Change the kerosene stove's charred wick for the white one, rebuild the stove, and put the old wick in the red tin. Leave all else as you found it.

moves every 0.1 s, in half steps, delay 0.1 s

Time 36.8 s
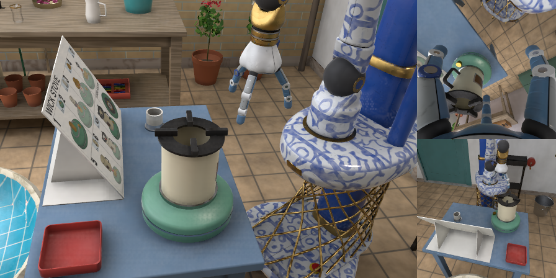C534 R533608454500600500556500417142t500418647i571541647m429541647e599526500

hold
R500494500
R500480500e500482500
R500464500e500464500
R500452500e500454500
R500450500e500456500
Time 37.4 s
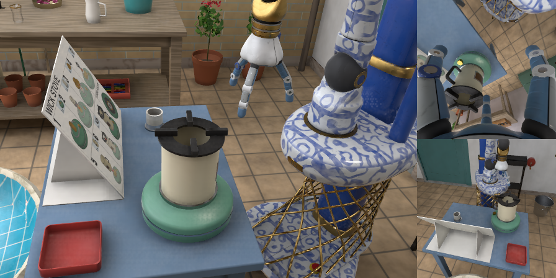C534 R533603454500600500556500417142t500418647i571541647m429541647e599523500

R500450500e500456500
R500462500e500456500
R500478500e497466499
hold
hold
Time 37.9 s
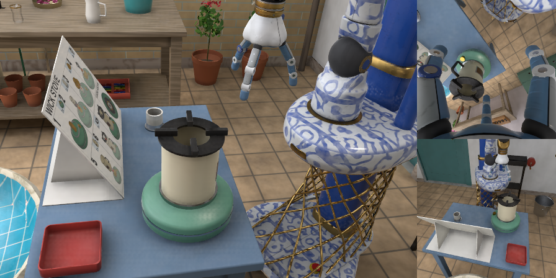C534 R533593454500600500556500417142t500418647i571541647m429541647e599512500

hold
hold
hold
B503503500
B511511500
B522520500
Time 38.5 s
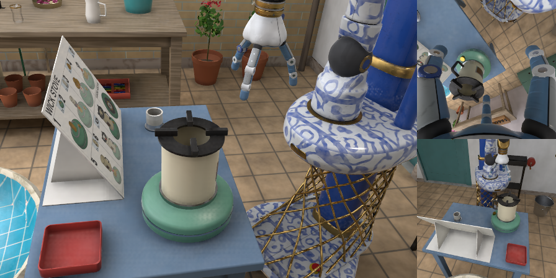C534 R533593454500600500556500417142t500418647i571541647m429541647e599511499

B531529500
B537535500
B539537500
B538535500
B533531499
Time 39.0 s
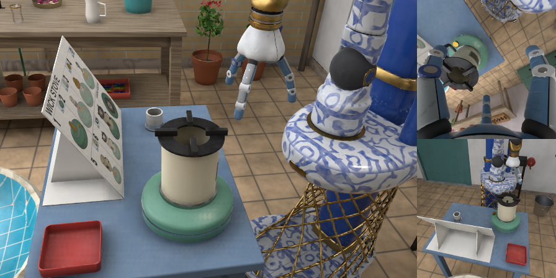C534 R529593432500600500556500417142t500418647i571541647m429541647e594511478

B525523500
B515514500
hold
hold
hold
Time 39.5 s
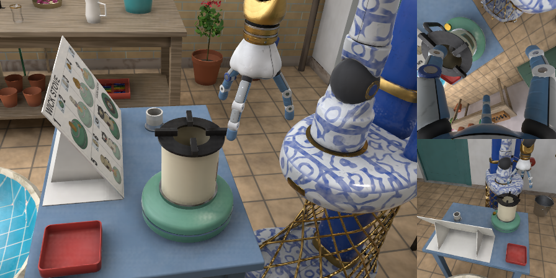C534 R525594417500600500556500417142t500418647i571541647m429541647e590511463

hold
hold
Rt500495498i504503498m496503498
Rt500486492i513507493m487507493
Rt500477485i520512486m480512486
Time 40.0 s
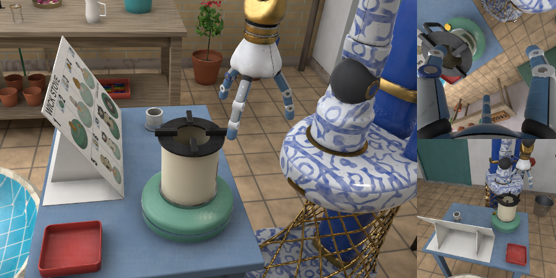C534 R525593417500600500556500417142t500417646i571541646m429541646e590511463

Rt500478483i520512484m480512484
Ri514508487m486508487
hold
hold
hold
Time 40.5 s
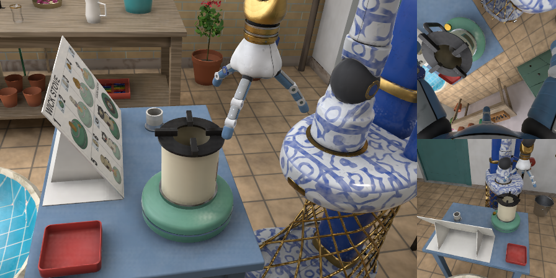C534 R525593418500600500556500417142t500392628i593554630m407554630e590511463

R498492501500516500500t500503502i497498502m503498502
R496484501500530500500t500508506i495497503m505497503
R491482505500536500500t500510508i495497503m505497503
R487486506500536500500t500505504i495497503m505497503
R484492508500536500500t500504504i497498503m503498503
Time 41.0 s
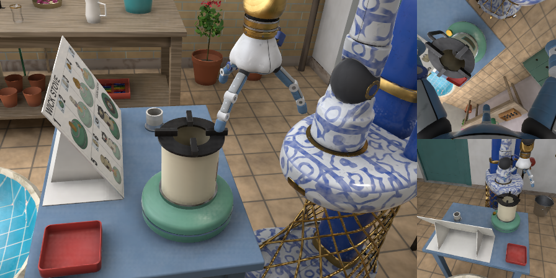C534 R524591418500600500540500408142t500398633i588551634m412551634e590511463

R482496508500536500500t500504502i493496505m507496505
R480500509500536500500t500501501i499499501m501499501
R482502508500536500500t500501500
R482504508500538500500
R482504508500538500500
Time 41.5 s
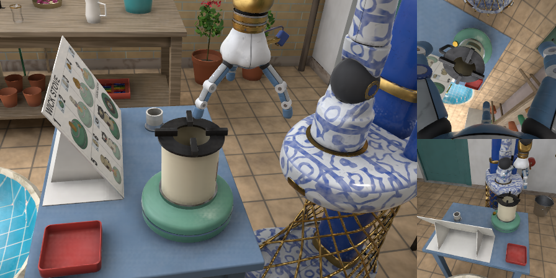C534 R519590420500600500508500400142t500402636i584548637m416548637e588512462

R480506509500536500500
R482506508500536500500
R482506508500536500500
R482506508500536500500
R482506508501536502500
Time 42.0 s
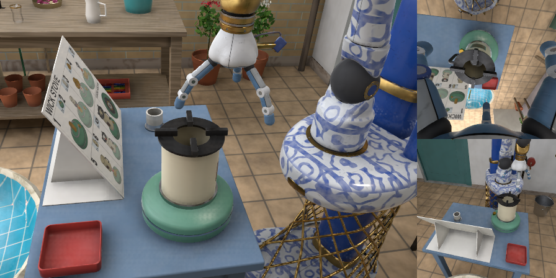C534 R515592423500600500474500404142t500402636i585549636m415549636e585512461

R482506508501536502500
R484508508500536500500
R482508508500536500500
R482508508500536500500
R482508508500536500500
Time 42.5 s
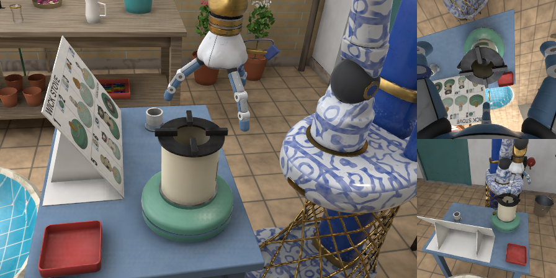C534 R510594425500600500443500418142t500402636i585549636m415549636e581512460

R484508508500536500500
R484510508500536500500
R484510508501536502500
R484512508501536502500
R486512507500536500500
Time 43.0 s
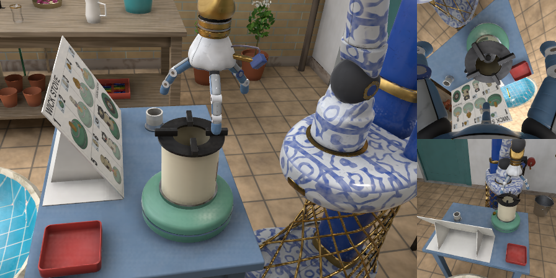C534 R505596427500600500419500441142t500402636i585549636m415549636e578513458

R487514505500536500500
R489516504500538500500
R491518505500536500500
R493518504498536501500
R496518501499534503500
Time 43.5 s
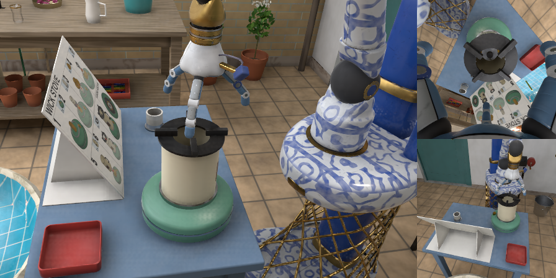C534 R502600428501600500404501472142t500402636i585549636m415549636e575514457

R498512501501522502500
hold
hold
hold
R503518501t500500501i498499502m502499502
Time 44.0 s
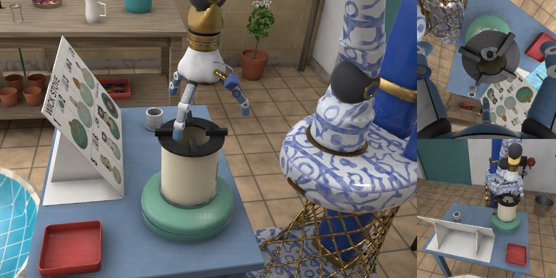C534 R501603429500600500401500488142t500402636i585549636m415549636e574514456

R503538503t500506505i493497505m507497505
R503550503499502498500t500510508i490495508m510495508
R503552501t500512508i490494508m510494508
R502540499t500511506i491494506m509494506
R500524500t500510504i489494504m511494504
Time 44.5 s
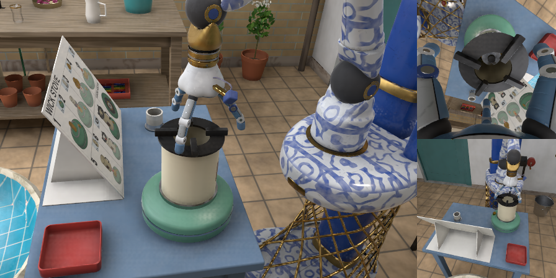C534 R502613429501600500401501489142t500411643i577545643m423545643e571515455

R500512500t500508502i489494502m511494502
Rt500506501i491495501m509495501
Rt500504500i499500501m500500501
Rt500505500m500500501
Rt500509500
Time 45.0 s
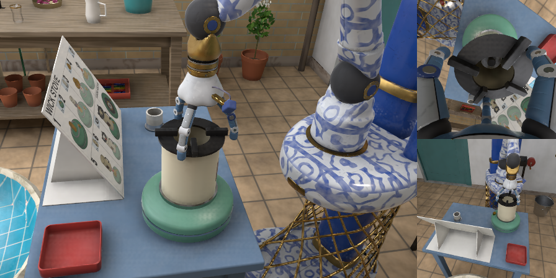C534 R502616429500600500401500489140t500423647i569539645m432539646e570516454

Rt500501501i491495503m508496502
Rt500507503i478488505m520489504
Rt500517504i465480504m534481504
Rt500526502i456476501m543477501
hold
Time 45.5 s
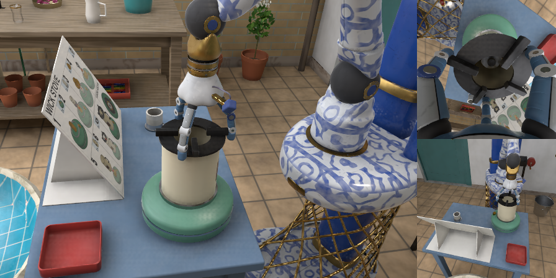C534 R502616429500600500401500489133t500429649i568538647m434537647e570516454

Rt500524502
hold
Rm543478501
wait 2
R500486500
R500468500
R501444502
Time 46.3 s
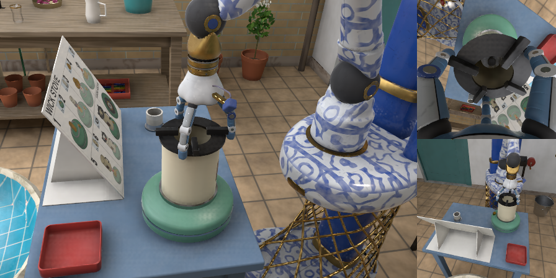C534 R502615429500600500401500489132t500430649i567537647m434537647e570516454

R502430506
R508452529i456478501m543479501
R515488561
R517508587
R516510602
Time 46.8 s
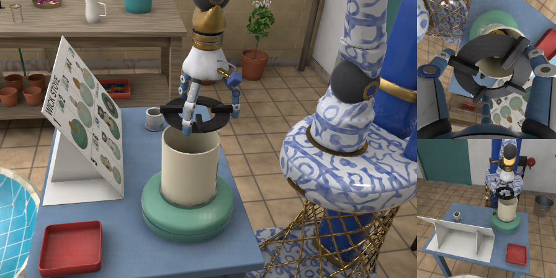C534 R504606438500600500401500489132t500430649i567538647m434537647e576514459

R514506609
R511504612
R513510612
R512522608
R509544594
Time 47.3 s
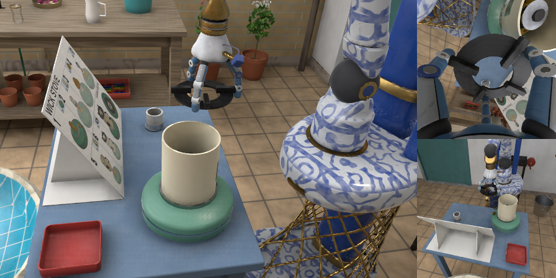C534 R508609467500600499401500489132t500430649i567538647m434536647e582512465

R506566585
R501582570
R496592561
R492598551m544480501
R490600546
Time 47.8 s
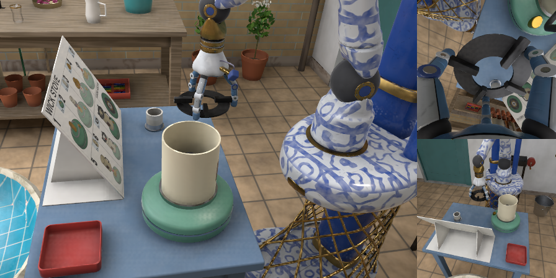C534 R508630486501600499401501489132t500430649i567538647m433536647e570515466

R488600540
R485602537
R483600531501500504500
R486594526
R490572514
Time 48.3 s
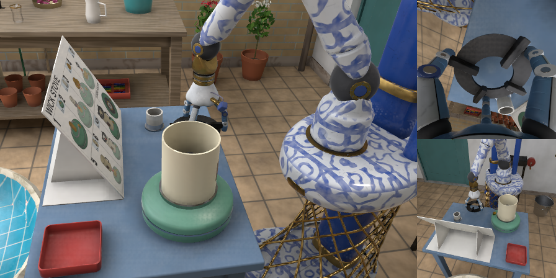C534 R505658496501600500401501489132t500430649i567538647m434537647e546526471

R497554503
R499534498
R500518500
R500504500
Ri455479501m544480501
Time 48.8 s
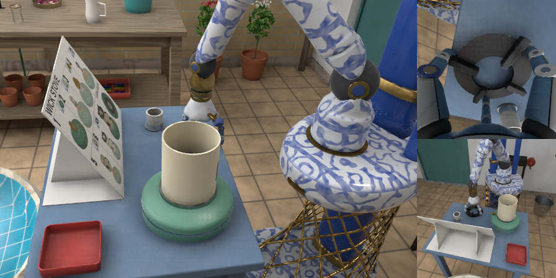C534 R504669498500600500401500489132t500430649i567538646m434537647e537534476

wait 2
R500504500t500512502i477489504m523490504
Rt500499500i500499500m500500501
R500502500i501500500m499500500
R500500500t500498500i501500500m499501500
Rt500498501i501501501m499501501
R499494498t500498501i501501501m499501501
R499472498t500491498i506504498m494504498
R499446498t500485494i507505496m493505496
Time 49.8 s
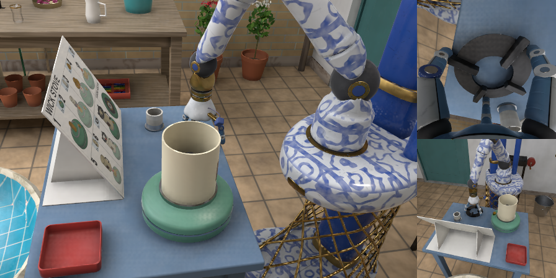C534 R504668498500600500401500489142t500426649i571540646m430539647e537534476

R494422487t500486494i505504497
R487408475t500492496
R478402461
R470404451
R465406442
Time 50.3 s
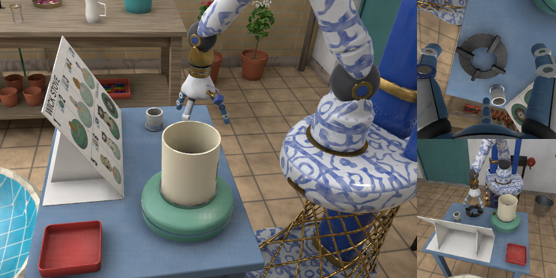C534 R500646492499600500401499489142t500411643i577544643m423544643e550524469

R466408438
R467410435
R466414433499498498500
R468416426
R475422420
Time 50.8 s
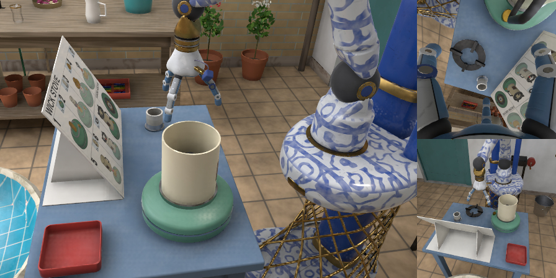C534 R491622475500600501401500488142t500411643i577544643m423544643e561518462

R483432408
R496444402
R513460396
R529478393
R537492392
